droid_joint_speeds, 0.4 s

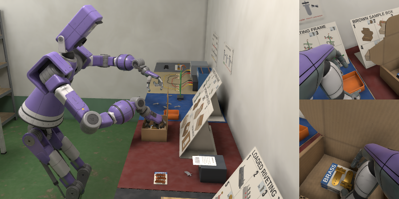R joints 66 22 -53 91 30 -65 59, 572 -2 857, -4 36 -93, 100 0 -5, 37, tips 16 11 114, 16 80 112, 6 45 63, -10 43 56. L joints 73 73 -50 105 80 -41 29, 549 270 1009, 13 -42 -90, -98 9 -18, 43, tips 15 -7 120, 15 -86 121, 6 -43 74, -10 -40 66. Torso joints 446. Base. Camera 685 -1590 1586, -9 94 -33, 100 9 0

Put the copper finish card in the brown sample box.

[0.13, 0.16, 0.06, 0.32, 0.17, -0.28, 0.07, 0.54, 0.000, -0.008, 0.009, -0.001, 0.010, 0.013, 0.000, -0.002, 0.020, 0.000, -0.007, 0.017, 0.00, 0.00, 0.00, 0.00, -0.01, 0.00, 0.00, 0.55, 0.000, 0.000, 0.000, 0.000, 0.000, 0.000, 0.000, 0.000, 0.000, 0.000, 0.000, 0.000, 0.002, 0.000, 0.000, 0.000]
